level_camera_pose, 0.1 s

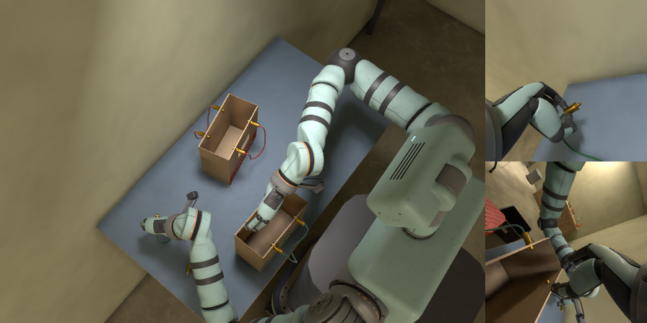R 35 1093 316, -39 92 -3, -46 -22 -86, 32, tips 13 17 105, 18 62 106, 3 62 105. L -230 1248 343, -14 96 24, 99 12 10, 1, tips 15 -29 89, 15 -47 91, 5 -38 53. Base. Camera 1310, 0 92 39, 100 0 0
R509773329461592497454478414032t500500500i500500500m500500500 L442812336486596524599512510001t500500500i500500500m500500500 B500500500

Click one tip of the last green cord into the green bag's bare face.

R508775325461592499454479414032 L445809336487596526599515494000t502486493i503514491
